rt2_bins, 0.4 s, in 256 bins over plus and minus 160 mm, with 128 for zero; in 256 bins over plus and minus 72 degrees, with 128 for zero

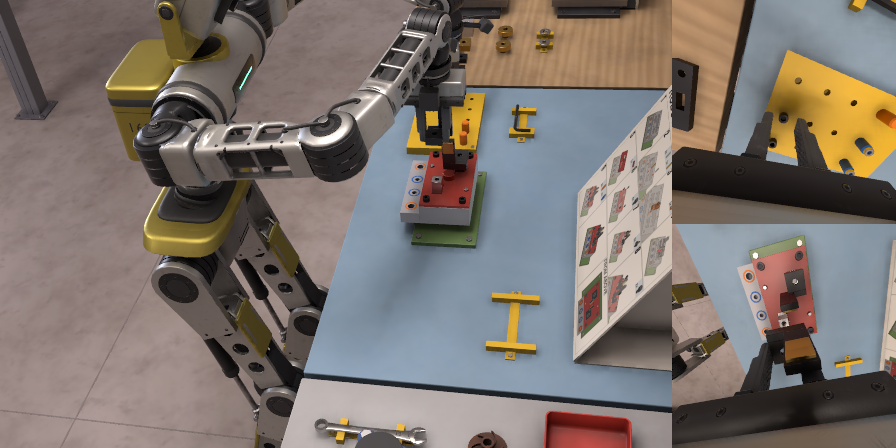R 444 6 1081, 0 0 -100, 100 0 0, 29. L 415 393 931, 0 0 -100, 14 -99 0, 28. Base. Camera 670 -1291 2017, -24 72 -65, 97 22 -12

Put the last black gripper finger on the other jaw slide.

0 128 128 84 128 128 128 210 128 128 128 128 128 128 190 128 128 128
